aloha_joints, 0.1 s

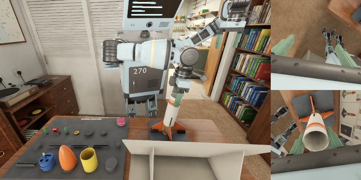R joints 117 3 -98 73 -74 94 -4, 473 12 214, -4 -12 -99, 95 -30 0, 55. L joints 2 118 42 106 -53 109 -145, 317 392 420, 0 0 -100, 0 -100 0, 110. Torso joints 501. Base. Camera 910 -275 521, -87 20 -45, 23 97 -2
[0.041, 2.066, 0.730, 1.843, -0.918, 1.894, -2.534, 1.00, 2.036, 0.050, -1.717, 1.272, -1.286, 1.647, -0.070, 0.50, 0.501, 0.000, 0.000, 0.000]

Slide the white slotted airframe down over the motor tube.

[0.044, 2.066, 0.731, 1.844, -0.917, 1.895, -2.532, 1.00, 2.035, 0.093, -1.707, 1.330, -1.294, 1.613, -0.052, 0.42, 0.501, 0.000, 0.000, 0.000]
